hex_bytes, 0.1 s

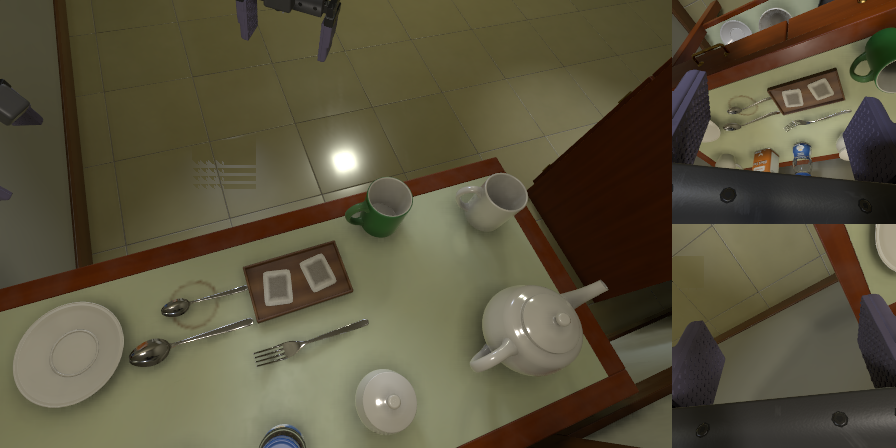R -346 391 255, 17 99 1, -2 2 -100, 94. L -30 346 434, -5 99 -10, 97 2 -25, 94. Base. Camera 635, 9 90 42, 99 -10 0

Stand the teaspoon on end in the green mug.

8008008007FF7FF8000008007FF801801801801000800800800
